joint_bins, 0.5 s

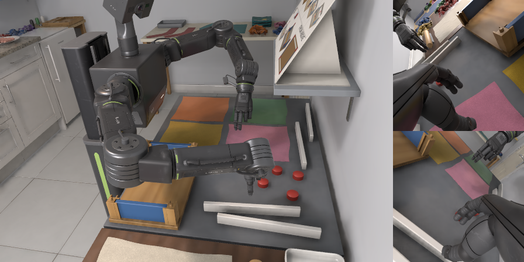R joints 90 66 -97 90 126 -72 -77, 484 -289 109, 0 0 -100, -6 100 0, 44, tips 13 12 104, 19 68 106, 5 70 105, -8 34 56, -18 33 50. L joints 101 42 -108 114 112 -45 -28, 420 41 119, -4 3 -100, 0 100 3, 50, tips 12 -8 105, 20 -71 105, 5 -69 105, -8 -34 56, -18 -33 50. Torso joints 643. Base. Camera 514 -971 713, -21 83 -52, 98 21 -7

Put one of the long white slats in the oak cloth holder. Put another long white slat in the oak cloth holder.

124 127 127 126 127 132 125 98 128 129 128 129 127 128 128 125 128 128 128 127 128 128 127 143 129 103 128 86 156 205 101 129 124 128 128 131 128 128 132 128 128 128 128 128 128 127 128 128 128 128
